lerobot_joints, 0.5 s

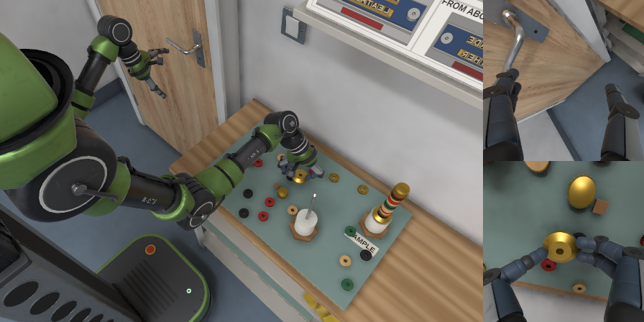R joints -1 18 72 -41 -78 -104, 605 -290 843, 1 -4 -100, -32 95 -4, 38, tips 0 -30 129, 12 25 130, -12 25 130. L joints 9 0 121 18 -116 28, 530 258 997, 64 10 -76, -61 -53 -59, 126, tips 0 75 145, 12 -74 147, -12 -74 147. Torso joints 702. Base. Camera 80 -552 1775, 39 39 -83, 68 -73 -2
{"right_j1.pos": -0.8, "right_j2.pos": 18.5, "right_j3.pos": 71.8, "right_j4.pos": -41.0, "right_j5.pos": -78.1, "right_j6.pos": -103.5, "right_grip.pos": 30, "right_thumb_x.pos": 0.0, "right_thumb_y.pos": -30.3, "right_thumb_z.pos": 129.0, "right_index_x.pos": 11.5, "right_index_y.pos": 24.7, "right_index_z.pos": 130.2, "right_middle_x.pos": -11.5, "right_middle_y.pos": 24.5, "right_middle_z.pos": 130.0, "left_j1.pos": 8.6, "left_j2.pos": -0.3, "left_j3.pos": 120.7, "left_j4.pos": 17.9, "left_j5.pos": -115.6, "left_j6.pos": 28.2, "left_grip.pos": 100, "left_thumb_x.pos": 0.0, "left_thumb_y.pos": 75.2, "left_thumb_z.pos": 145.4, "left_index_x.pos": 11.5, "left_index_y.pos": -74.1, "left_index_z.pos": 146.5, "left_middle_x.pos": -11.5, "left_middle_y.pos": -74.1, "left_middle_z.pos": 146.5, "t1.pos": 701.9, "forward.pos": 0.0, "left.pos": 0.0, "turn_left.pos": 0.0}

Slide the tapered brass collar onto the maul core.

{"right_j1.pos": -3.6, "right_j2.pos": 18.6, "right_j3.pos": 69.2, "right_j4.pos": -41.2, "right_j5.pos": -77.6, "right_j6.pos": -100.6, "right_grip.pos": 18, "right_thumb_x.pos": 0.0, "right_thumb_y.pos": -14.0, "right_thumb_z.pos": 121.7, "right_index_x.pos": 11.5, "right_index_y.pos": 10.8, "right_index_z.pos": 124.2, "right_middle_x.pos": -11.5, "right_middle_y.pos": 10.6, "right_middle_z.pos": 123.8, "left_j1.pos": 8.7, "left_j2.pos": -0.3, "left_j3.pos": 120.7, "left_j4.pos": 17.9, "left_j5.pos": -115.6, "left_j6.pos": 28.1, "left_grip.pos": 100, "left_thumb_x.pos": 0.0, "left_thumb_y.pos": 75.2, "left_thumb_z.pos": 145.4, "left_index_x.pos": 11.5, "left_index_y.pos": -74.1, "left_index_z.pos": 146.5, "left_middle_x.pos": -11.5, "left_middle_y.pos": -74.1, "left_middle_z.pos": 146.5, "t1.pos": 702.0, "forward.pos": 0.1, "left.pos": 0.0, "turn_left.pos": 0.0}
